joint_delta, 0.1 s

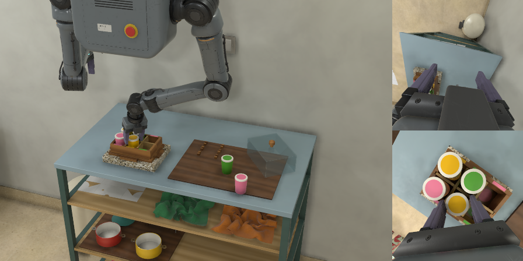R joints 18 11 -95 85 -5 -61 -123, 194 104 110, 23 23 -95, 70 -71 0, 56. L joints -2 3 22 105 14 -105 57, 386 417 277, 1 -1 -100, 100 3 1, 94. Torso joints 772. Base. Camera -1598 -791 1288, 82 28 -50, 32 -95 0

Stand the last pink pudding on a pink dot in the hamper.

R501516504543492473504500 B500500500
